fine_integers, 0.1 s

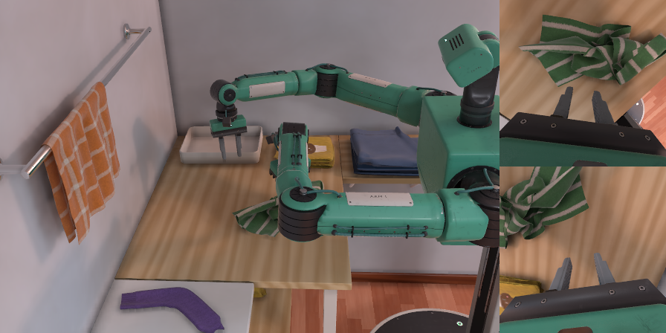R 708 -282 942, -5 11 -99, 95 32 -1, 40. L 520 -113 907, 9 -13 -99, -85 -52 -1, 35. Base. Camera 458 1233 1807, 11 -85 -51, -99 -9 -6
70794,-28209,94216,-17662,-24664,-889,3958,51988,-11310,90669,26706,-14965,2257,3495,0,0,0

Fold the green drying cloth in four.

70242,-25854,92444,-16818,-24857,-1138,3958,52898,-10468,89760,27710,-12997,2706,3495,1,-2,-1
